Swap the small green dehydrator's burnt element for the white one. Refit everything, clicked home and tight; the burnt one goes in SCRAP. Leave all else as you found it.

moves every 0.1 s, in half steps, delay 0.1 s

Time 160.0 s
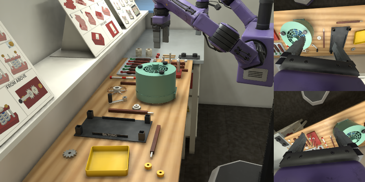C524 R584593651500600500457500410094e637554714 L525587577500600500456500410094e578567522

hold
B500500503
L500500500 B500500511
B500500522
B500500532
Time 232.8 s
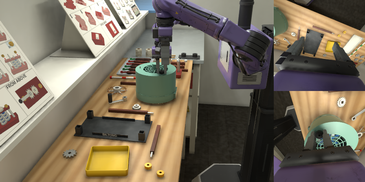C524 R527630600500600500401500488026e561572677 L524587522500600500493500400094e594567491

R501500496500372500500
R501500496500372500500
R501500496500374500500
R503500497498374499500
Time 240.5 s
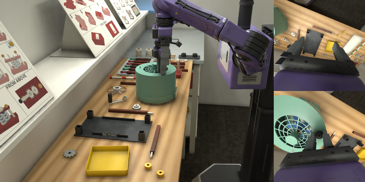C524 R527630600500600500537500407039e561570676 L523588522500600500493500400094e594567491

hold
R499502502500526500500
R497502501500572500500
R499500502500612500500
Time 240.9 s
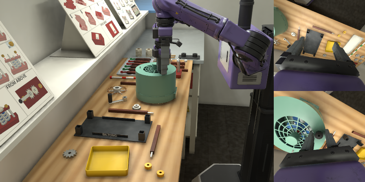C524 R527630600500600500527500404039e561571677 L524588522500600500493500400094e594567491

R500498500500630500500
R500500500500632500500
R500500500500632500500
R500500500500632500500
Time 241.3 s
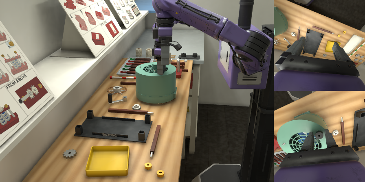C524 R527630600500600500446500416039e561571676 L524588522500600500493500400094e594567491

R502500501500632500500
R502500501500632500500
R500500500500632500500
R500500500500632500500
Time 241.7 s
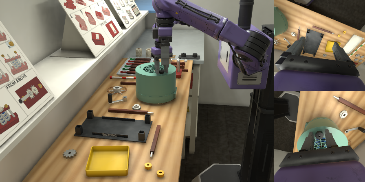C524 R527630600500600500401500488039e561572677 L524588522500600500493500400094e594567491

R500500500500632500500
R500500500500632500500
R500500500500634500500
R499500502500634500500
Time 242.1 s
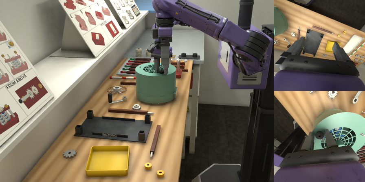C524 R527630600500600500427500569039e560573677 L523588522500600500493500400094e594567491

R499500502500632500500
R502500501500632500500
R502500501500632500500
R500498500500632500500
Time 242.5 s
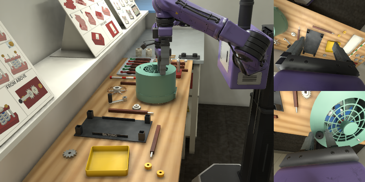C524 R527630600500600500507500600039e560575677 L523588522500600500493500400094e594567491

R500498500500632500500
R500500500500606500500
R500500500500560500500
R500500500500520500461
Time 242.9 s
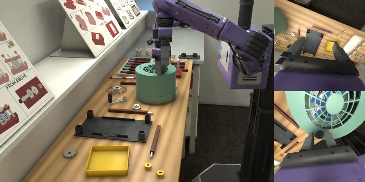C524 R527630600500600500575500567039e559576678 L524588522500600500493500400094e594567491

hold
hold
R500500500
R500500500500474500500
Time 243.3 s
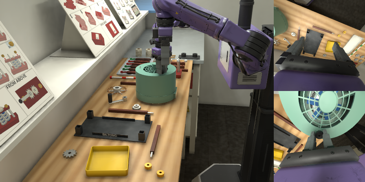C524 R527630600500600500577500564026e559576678 L524587522500600500493500400094e594567491

R500500500500428500500
R500500500500390500500
R500500500500374500500
R500500500500370500500
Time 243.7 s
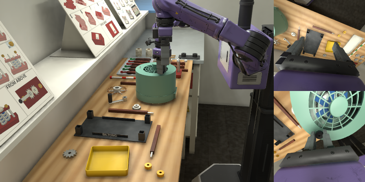C524 R527630600500600500537500593026e560575677 L524587522500600500493500400094e594567491

R500500500500370500500
R500500500500370500500
R500500500500370500500
R500500500500370500500
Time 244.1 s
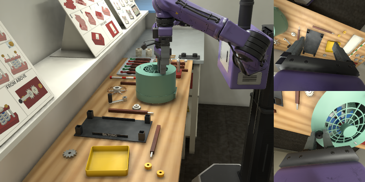C524 R527630600500600500454500589026e560573677 L524588522500600500493500400094e594567491

R500500500500370500500
R500500500500370500500
R500500500500370500500
R501500498500370500500
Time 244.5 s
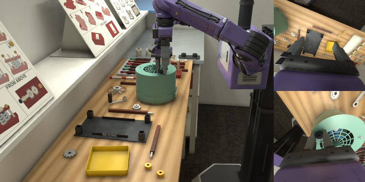C524 R527630600500600500403500522026e561572677 L524588522500600500493500400094e594567491

R501498498500370500500
R501498498500370500500
R501496498500370500500
R501496498500370500500
